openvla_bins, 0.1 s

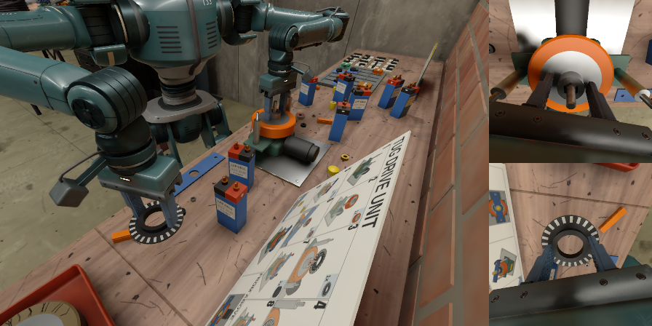R -155 89 389, -1 77 64, -96 -19 22, 55. L 95 -156 701, -2 77 64, -75 41 -52, 54. Base. Camera 1315, 1 -77 -64

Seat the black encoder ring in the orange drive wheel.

135 114 130 128 128 128 105 128 124 124 128 128 128 125 128 128 128
